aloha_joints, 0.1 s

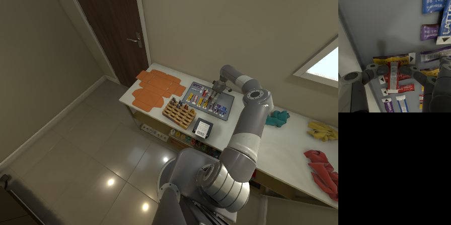R joints 14 81 49 51 149 -79 64, 781 72 814, -2 1 -100, -96 27 2, 23, tips 0 -26 157, 30 117 164, 0 21 160, -30 116 164. Torso joints 806. Base. Camera 0 184 1658, 45 21 -87, 41 -91 0
[0.241, 1.408, 0.852, 0.896, 2.603, -1.383, 1.117, 0.15, 0.000, -0.026, 0.157, 0.030, 0.117, 0.164, 0.000, 0.021, 0.160, -0.030, 0.116, 0.164, 0.806, 0.000, 0.000, 0.000]

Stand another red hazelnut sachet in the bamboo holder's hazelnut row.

[0.245, 1.396, 0.856, 0.905, 2.607, -1.391, 1.123, 0.13, 0.000, -0.025, 0.158, 0.030, 0.114, 0.166, 0.000, 0.019, 0.159, -0.030, 0.113, 0.166, 0.806, 0.000, 0.000, 0.000]
